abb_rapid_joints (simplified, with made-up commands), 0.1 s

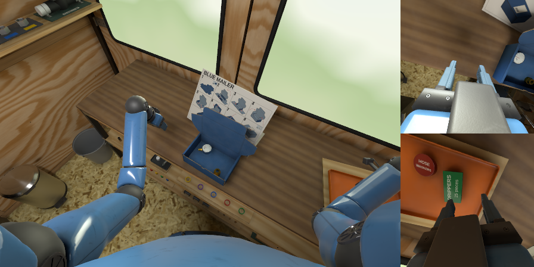R joints 59 23 79 -7 -105 111, 303 -645 99, -13 -1 -99, -14 99 1, 63. L joints 1 21 93 9 -95 -24, 618 194 164, 31 -15 -94, -42 -91 0, 50. Torso joints 706. Base. Head 0 56. Camera 101 0 860, 56 0 -83, 0 -100 0
T_ROB_R: MoveAbsJ [59.4,23.2,78.7,-7.1,-105.0,110.8], v10, fine, tool0;
T_ROB_R: g_MoveTo 63.2;
T_ROB_L: MoveAbsJ [1.4,20.5,92.6,9.0,-94.8,-24.1], v10, fine, tool0;
T_ROB_L: g_MoveTo 50.3;
Set_torso [705.8];
Set_base [0.0,0.0,0.0];
Set_head [0.0,56.0];

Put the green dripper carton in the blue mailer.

T_ROB_R: MoveAbsJ [63.3,28.1,70.4,-6.8,-102.8,120.8], v400, fine, tool0;
Set_base [0.2,0.0,0.0];
